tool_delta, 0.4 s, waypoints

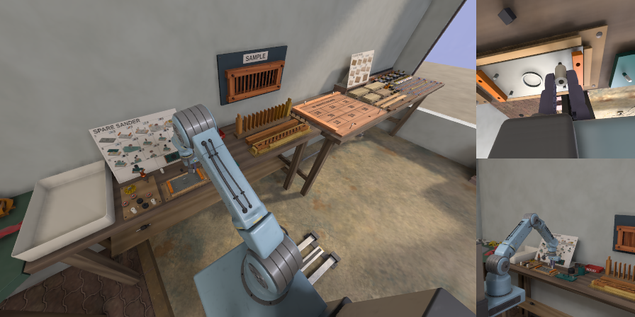R -254 642 578, -1 100 0, 84 1 54, 14. Base. Camera 688, 0 70 72, 100 0 0

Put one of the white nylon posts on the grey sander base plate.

R498500515500500500486 B500500500
